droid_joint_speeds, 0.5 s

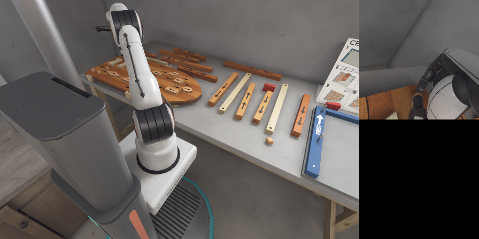R joints -55 47 57 -21 46 3, 543 679 905, 1 1 -100, 71 71 1, 1, tips 24 49 155, 26 79 158, 9 64 90, -15 61 80, -31 59 73. Torso joints 421. Base. Camera -234 -299 1409, 60 41 -69, 55 -83 -1

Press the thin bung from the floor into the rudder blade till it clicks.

[0.00, 0.01, 0.02, 0.00, -0.04, 0.02, 1.00, 0.000, 0.000, 0.000, 0.000, 0.000, 0.000, 0.000, 0.000, 0.000, 0.000, 0.000, 0.000, 0.000, 0.000, 0.000, 0.000, 0.000, 0.000, 0.000]
